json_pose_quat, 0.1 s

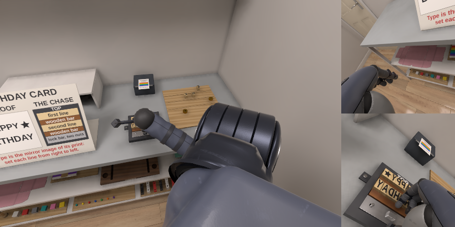R 414 -396 44, 0 0 -100, 64 -77 0, 17, tips 15 24 124, 15 70 126, 6 43 73, -10 41 65, -22 40 59. L 611 228 99, 0 0 -100, -100 0 0, 96, tips 15 12 123, 21 -106 124, 4 -106 125, -13 -107 122, -28 -104 102. Base. Head -60 48. Camera 89 -68 654, 33 -58 -75, -87 -50 0
{"right": {"position": [0.414, -0.396, 0.044], "rotation": [0.000, -0.941, -0.337, -0.001], "gripper": 0.017, "thumb": [0.015, 0.024, 0.124], "index": [0.015, 0.070, 0.126], "middle": [0.006, 0.043, 0.073], "ring": [-0.010, 0.041, 0.065], "little": [-0.022, 0.040, 0.059]}, "left": {"position": [0.611, 0.228, 0.099], "rotation": [0.000, 0.707, -0.707, 0.000], "gripper": 0.096, "thumb": [0.015, 0.012, 0.123], "index": [0.021, -0.106, 0.124], "middle": [0.004, -0.106, 0.125], "ring": [-0.013, -0.107, 0.122], "little": [-0.028, -0.104, 0.102]}, "base": [0.000, 0.000, 0.000], "head": [-1.053, 0.842]}

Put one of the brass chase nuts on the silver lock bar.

{"right": {"position": [0.405, -0.415, 0.063], "rotation": [0.000, -0.944, -0.329, -0.001], "gripper": 0.020, "thumb": [0.015, 0.022, 0.124], "index": [0.015, 0.072, 0.125], "middle": [0.006, 0.043, 0.074], "ring": [-0.010, 0.041, 0.066], "little": [-0.021, 0.039, 0.060]}, "left": {"position": [0.611, 0.227, 0.099]}, "head": [-1.051, 0.842]}
